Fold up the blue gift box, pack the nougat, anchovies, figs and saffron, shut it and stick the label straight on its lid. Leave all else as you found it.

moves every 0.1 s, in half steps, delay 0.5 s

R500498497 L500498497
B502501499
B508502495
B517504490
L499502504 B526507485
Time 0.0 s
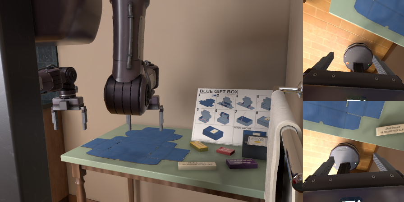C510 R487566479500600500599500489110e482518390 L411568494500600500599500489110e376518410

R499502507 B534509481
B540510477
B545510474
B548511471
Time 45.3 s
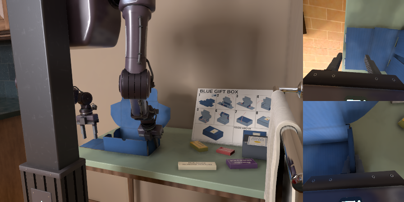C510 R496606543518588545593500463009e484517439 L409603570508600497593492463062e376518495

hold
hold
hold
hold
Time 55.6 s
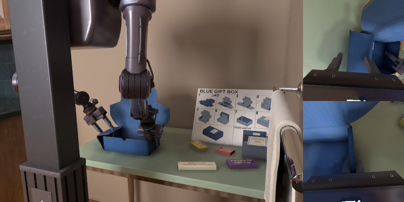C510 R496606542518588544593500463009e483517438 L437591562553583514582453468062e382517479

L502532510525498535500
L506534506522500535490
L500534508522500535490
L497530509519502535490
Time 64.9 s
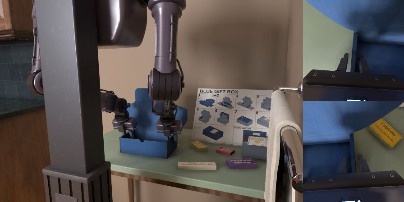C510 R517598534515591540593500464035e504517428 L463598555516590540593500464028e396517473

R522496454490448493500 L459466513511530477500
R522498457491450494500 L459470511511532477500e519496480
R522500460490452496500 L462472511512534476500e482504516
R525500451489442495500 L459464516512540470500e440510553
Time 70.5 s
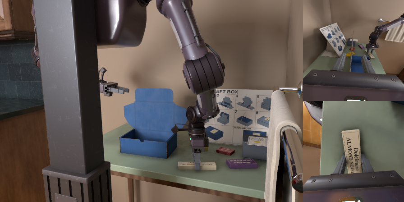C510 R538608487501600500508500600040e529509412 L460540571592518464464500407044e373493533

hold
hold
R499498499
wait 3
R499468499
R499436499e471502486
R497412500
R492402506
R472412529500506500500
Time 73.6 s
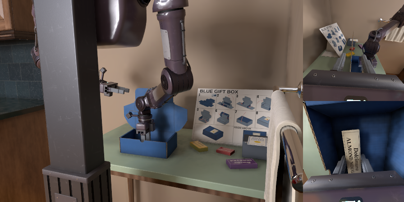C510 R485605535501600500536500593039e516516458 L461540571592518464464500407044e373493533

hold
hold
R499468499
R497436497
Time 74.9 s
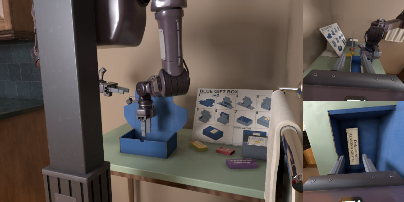C510 R488586533500600500534500594050e512518450 L460540571592517464464500407044e373493533

R620506463500470503530e505500515
R609514508500470503500e543498542
R590524556500472503500
R571528591500472503500
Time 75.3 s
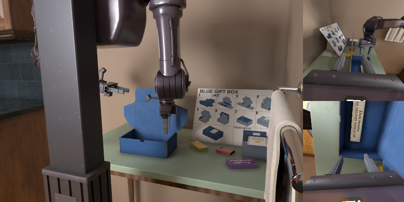C510 R513582523497600500515500599065e510519440 L460540571592518464464500407044e373493533

R554528602500474503500
R538522590500480500500
R527516565500486500500
R513506532501492499500
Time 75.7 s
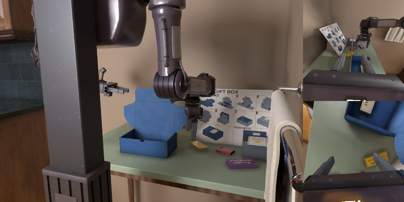C510 R538584518494600499493500600110e512518444 L460540571592517464464500407044e373493533

hold
hold
R500500497501500501500
hold
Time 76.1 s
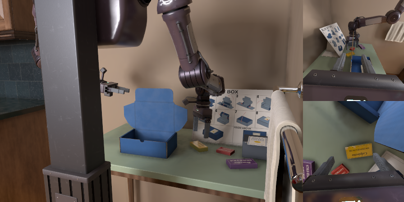C510 R551591539492600497473501596110e532511464 L461541571592518464464500407044e373493533

hold
R497518500500498500500
R496538499500496500500
R497548497
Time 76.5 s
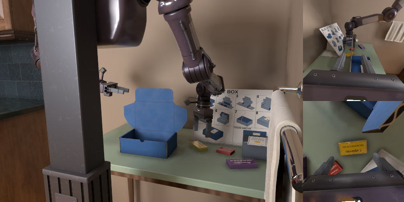C510 R553592543492600497470501595110e535508468 L460540571592517464464500407044e373493533

R497550497501498499500
R499548499
R500542497
R500522497
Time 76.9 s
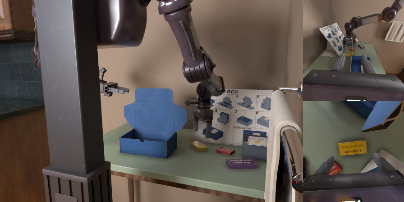C510 R553593543491600497470500595110e536508469 L460540571592518464464500407044e373493533

hold
hold
R499498496500500500497
R500498497
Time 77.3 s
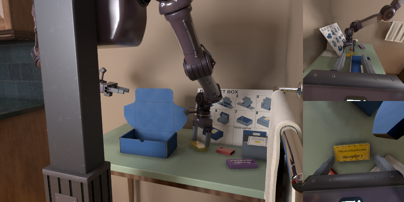C510 R552605543492600497467500595110e536506473 L460540571592518464464500407044e373493533

hold
hold
R499498496500500500497
hold
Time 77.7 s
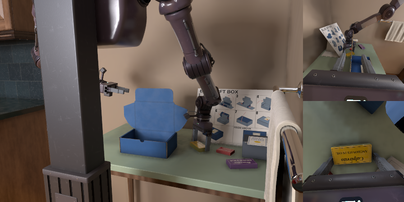C510 R552608544492600497467500595110e536505475 L460540571592517464464500407044e373493533

R500496497500500500497
R500496497
R500498497500500500497
hold
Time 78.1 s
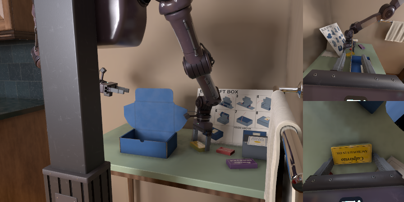C510 R552608544492600497467500595107e536505475 L460540571592518464464500407044e373493533

hold
hold
R500472497
R499442496e497518469
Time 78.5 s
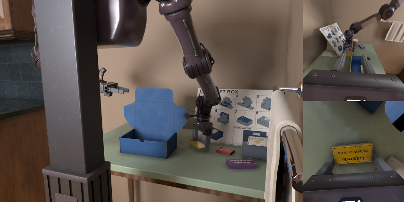C510 R552608544492600497467500595100e536505475 L460540571592517464464500407044e373493533

R493422485501506501500e488526455
R484416468501518501500
R481432451500542500500
R476456438500566500500
R470474430499576501500
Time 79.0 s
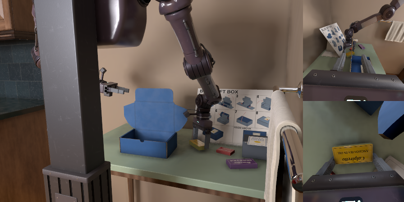C510 R552604544492600497467500595100e536505474 L460541571592517464464500407044e373493533

R470480427499578501500
R466482428499578501500
R459482436500576500500
R445486456500576500500
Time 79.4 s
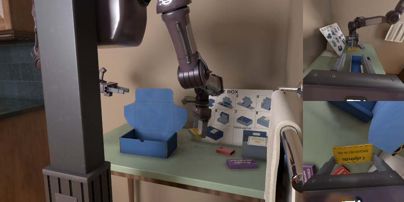C510 R550590538492600499483499599100e530513461 L460540571592517464464500407044e373493533

R433490480500576500500
R428494503500576500500
R428498520499574501500
R428500528499574501500
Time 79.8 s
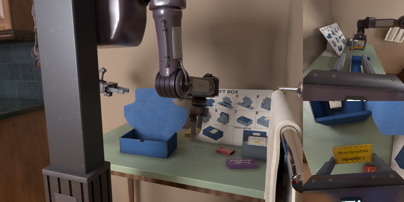C510 R543585523492600504541500591100e511518445 L460540571592517464464500407044e373493533

R428500528500576500500
R430498527503576500500
R430498530501574501500
R424500541500562500500
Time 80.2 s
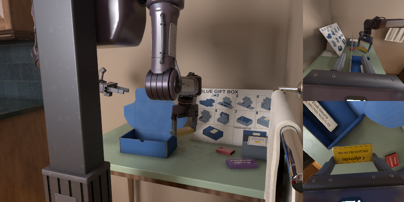C510 R527582518497600508588499547100e504517431 L460540571592517464464500407044e373492533

R422500555500544500500
R421508568501524501500
R425522572
R453552549
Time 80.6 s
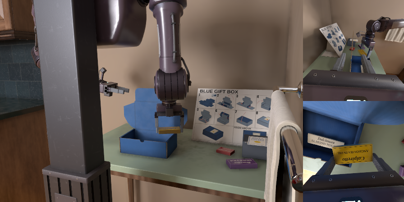C510 R511582525501600509600500491100e510517429 L460540571592517464464500407044e373493533

R481580520
R496582501
R500568494
R501552496
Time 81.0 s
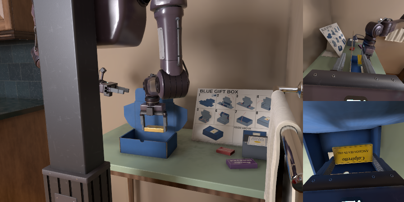C510 R494584538504600508593500463100e511518443 L460540571592517464464500407044e373493533

R501538496500500500509
R500520497
hold
hold
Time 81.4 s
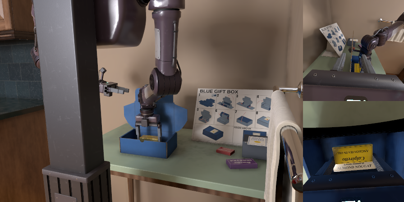C510 R489599544504600508593499463100e507517454 L460541571592517464464500407044e373493533

hold
hold
hold
hold
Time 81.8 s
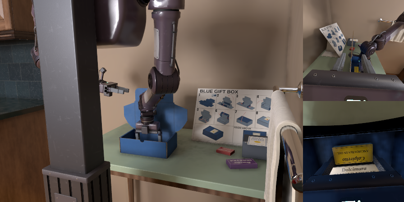C510 R489608543503600508593500464109e505517457 L460540571592517464464500407044e373493533

hold
hold
R503498497
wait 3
R501468499
R501434499
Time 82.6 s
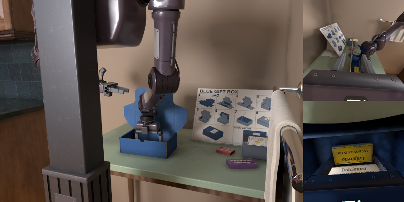C510 R489608543503600508593500464109e505517457 L460540571592517464464500407044e373493533

R501410499
R506402491500502500500
R533416468500512500500
R564444439499524501497
R588474421497536503500
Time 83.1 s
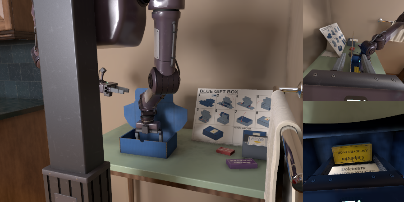C510 R489605543503600508593500464109e506517456 L460541571592517464464500407044e373493533

R602494412497542503500
R610502415497544503500
R613502420499544501500
R615502427499544501497
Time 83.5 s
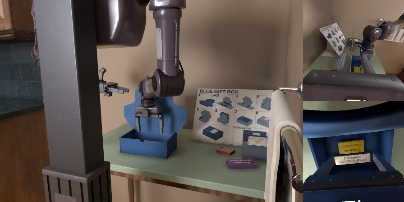C510 R492586541504600508592500460109e509518448 L460540571592517464464500407044e373493533

R618502430499544501500
R619504431497544503497
R620506433496544501500
R622508440497544500497
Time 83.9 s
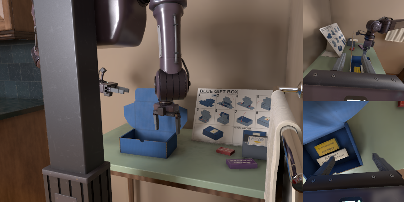C510 R514582523503600506576502435106e509518430 L460540571592517464464500407044e373493533

R625510445499544501500
R624510450497542503497
R615510453497540503500
R597508460499536501497
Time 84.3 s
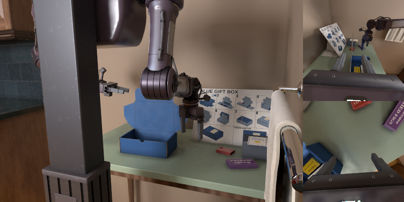C510 R536583510503600504554502416099e499516425 L460540571592517464464500407044e373492533

R574504469500526500500
R542500482500514500497
hold
R499500499499500499497
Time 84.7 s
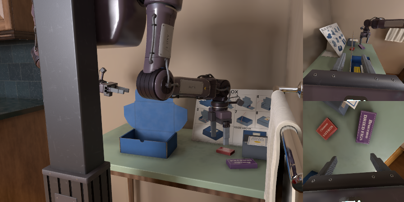C510 R563584497502600501523501403093e499518435 L460540571592517464464500407044e373492533

hold
R499500499500500500497
R500504497
R499528499
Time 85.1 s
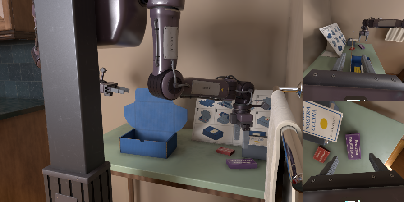C510 R583586489500600500499500400088e506518443 L461540571592518464464500407044e373493533

R496552499
R493568499
R494572500501498499497
R497566497
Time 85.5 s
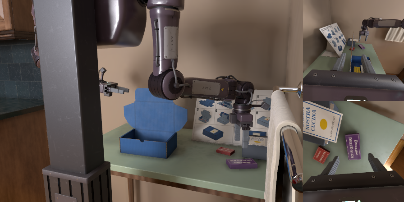C510 R583586489500600500499500400082e507518442 L460540571592518464464500407044e373492533

R500554497500500500497
R500530500
R500510497501500499497
R500500497
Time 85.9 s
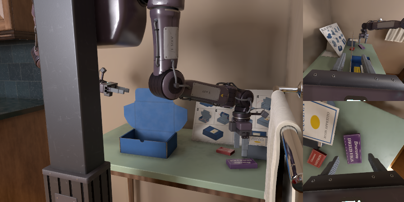C510 R582594489500600500499500400082e507518445 L460540571592518464464500407044e373493533

R499498499500500500497
hold
R501498499500500500497
hold
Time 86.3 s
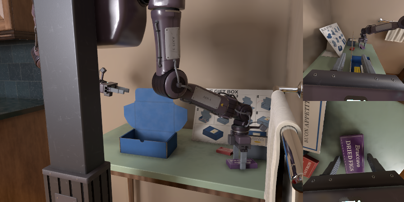C510 R582608490500600500500500400076e509518448 L460540571592518464464500407044e373493533

R500500497500500500497
hold
R499498499501500501497
hold
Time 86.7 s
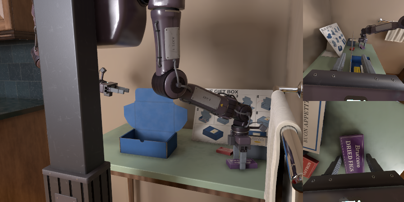C510 R582608490500600500500500400070e509518448 L460540571592518464464500407044e373493533

R501498499500500500497
R500500497
R500500497500500500497
hold
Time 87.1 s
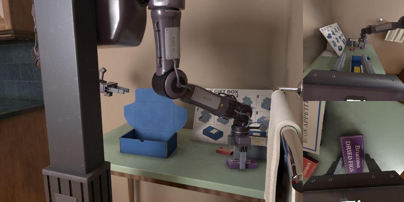C510 R582608489500600500500500400064e509518447 L460540571592518464464500407044e373493533

R499500499500500500497
hold
hold
hold
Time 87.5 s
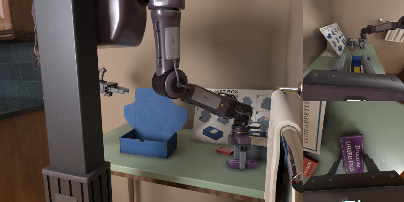C510 R582608490500600500500500400058e509518448 L460540571592518464464500407044e373493533

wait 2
Re506500494
R501500499e510500487
R501494499e508500486
R500470497e497500486
R497442500
R479420507501494499500
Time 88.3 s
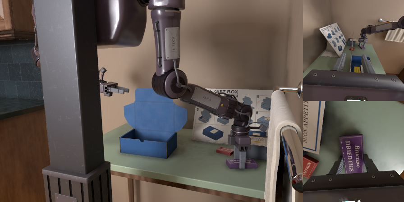C510 R582608489500600500500500400054e509518448 L460540571592518464464500407044e373493533

R452412515500486500500
R416432530500472500500
R390458542500458500500
R381472546500452500500
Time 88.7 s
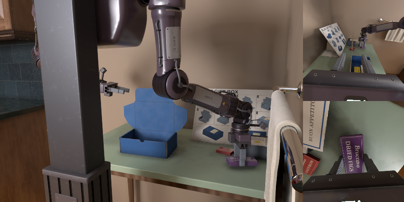C510 R582604489500600500500500400054e509518444 L461540571592518464464500407044e373493533

R379478547500452500500
R378482549499452501500
R378486552500450503500
R382492556501450501500
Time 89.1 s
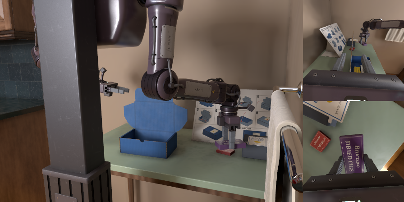C510 R568588495501600500516500401054e501518437 L460540571592517464464500407044e373492533

R384496560500452500500
R384498563500452500500
R384500563501450501500
R385500564501450501500
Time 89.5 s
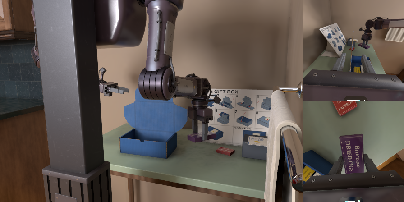C510 R541583506501600500550499413054e500516426 L460540571592517464464500407044e373492533

R387500566500454500500
R391500573500468500500
R398504577501484501500
R419526567501494501500
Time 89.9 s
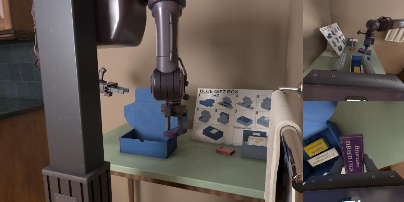C510 R515582519501600500578499438054e507517428 L460540571592517464464500407044e373492533

R443554551
R472568526
R494566506
R503556497
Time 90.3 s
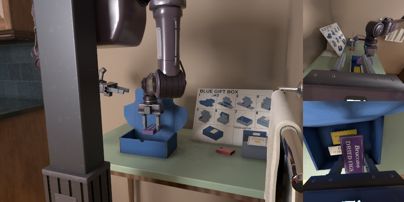C510 R490583535501600500593499462054e508518444 L460540571592517464464500407044e373493533

R503542497501500501510e503494523
R503522497
hold
hold
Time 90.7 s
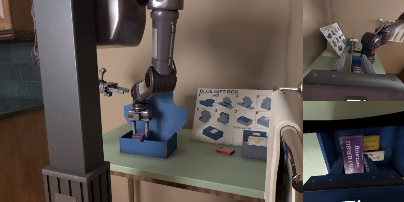C510 R479595544501600500593499464054e503516459 L460541571592517464464500407044e373493533

hold
hold
hold
hold
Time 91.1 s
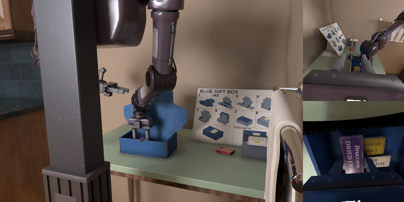C510 R479603544500600500593500464054e503515462 L460540571592518464464500407044e373493533

R500470497
R500438497
R507414493
R521410484500496500500
R556436462500480500500
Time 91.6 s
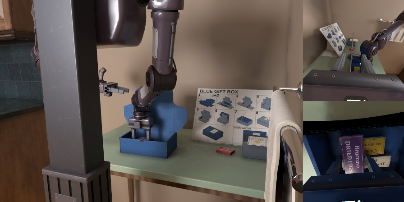C510 R479603544500600500593500464064e503515462 L460540571592517464464500407044e373493533

R592472439499464499500
R610492426499456499500
R616498426500454500511
R616502431500454500500
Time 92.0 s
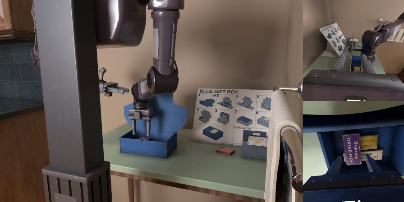C510 R480588543500600501593500464064e504517458 L460540571592517464464500407044e373493533

R618502438499454499500
R619502446499456499500
R622502451500456500500
R624506458500456500500
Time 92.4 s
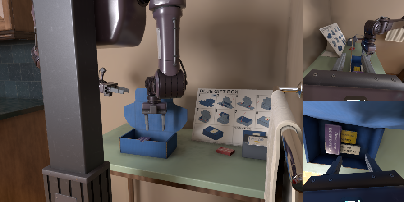C510 R500582531500600501600500491064e509518443 L460540571592517464464500407044e373493533

R627508469499456499500
R626514496499454499500
R625522523500454500500
R620526540500456500500
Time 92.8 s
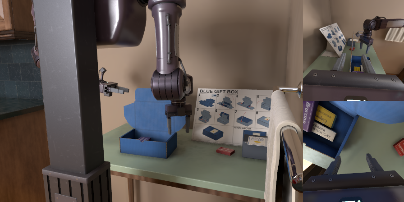C510 R523583519500600500598500521071e508518432 L460540571592517464464500407044e373492533

R610526545501460499500
R590520537501466499500
R567514526501474499500
R536506512
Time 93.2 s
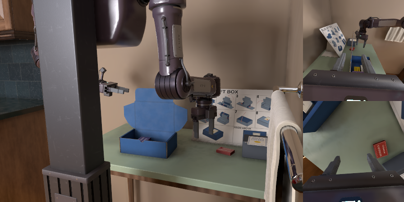C510 R554586515500600500582500557075e512518438 L460540571592517464464500407044e373492533

hold
R497498497499500499500
hold
L500498497
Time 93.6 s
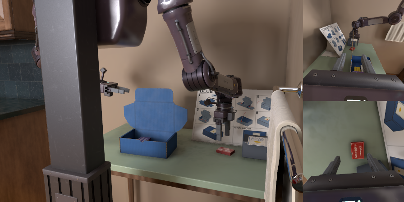C510 R574591524499600500564500577075e533514452 L461541571592518464464500407044e373492533

R499500499
hold
hold
R497498497
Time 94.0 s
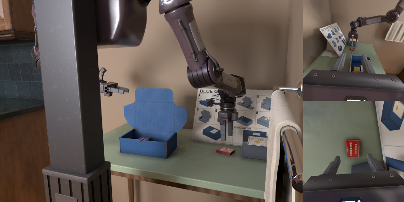C510 R579592525500600500559500580075e538511454 L460540571592518464464500407044e373492533

hold
hold
hold
R497520500501506501500
R497540500501512501500
